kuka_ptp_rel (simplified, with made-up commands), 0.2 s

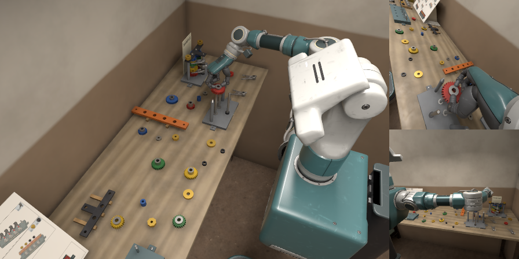R joints 21 94 -33 77 135 -69 -61, 421 -508 163, -12 16 -98, 78 62 1, 11, tips 16 28 107, 17 64 108, 6 45 62, -10 43 56, -22 42 50. Torso joints 752. Base. Camera 141 380 924, 27 -62 -74, -92 -40 0

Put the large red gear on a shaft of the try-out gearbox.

PTP_REL {A1 -0.20, A2 -0.04, A3 -0.34, A4 -0.06, A5 0.26, A6 0.35, A7 -0.42}
GRIP(0.0)
